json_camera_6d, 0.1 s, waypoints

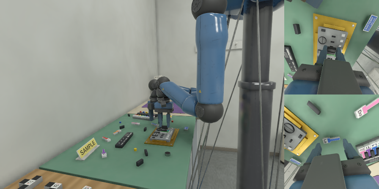R 87 163 1095, 5 99 14, -60 -9 79, 73. L 122 163 933, 5 99 14, 94 0 -33, 31. Base. Camera 1161, -5 -99 -15
{"right": {"position": [0.087, 0.163, 1.095], "rotation": [-0.795, 0.124, -0.593, -0.604, -0.086, 0.792], "gripper": 0.073}, "left": {"position": [0.122, 0.163, 0.933], "rotation": [0.328, -0.151, 0.932, 0.943, -0.001, -0.332], "gripper": 0.031}, "base": [0.000, 0.000, 0.000]}

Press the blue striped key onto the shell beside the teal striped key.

{"right": {"position": [0.087, 0.167, 1.096], "rotation": [-0.791, 0.125, -0.599, -0.611, -0.090, 0.787], "gripper": 0.073}, "left": {"position": [0.122, 0.166, 0.932], "rotation": [0.328, -0.151, 0.932, 0.943, -0.001, -0.332], "gripper": 0.022}, "base": [0.000, 0.000, 0.000]}
